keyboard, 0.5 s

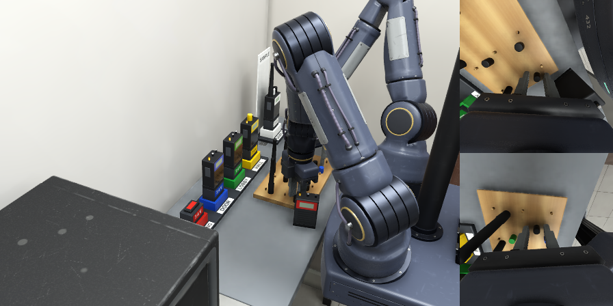R 265 728 1157, 0 100 0, 96 0 -29, 30. L 184 729 980, 0 100 0, 40 0 -91, 30. Base. Camera 763, 0 52 86, 100 -1 0

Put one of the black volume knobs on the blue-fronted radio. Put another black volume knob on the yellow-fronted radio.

R> d1 f4 x30 L> f3 x30
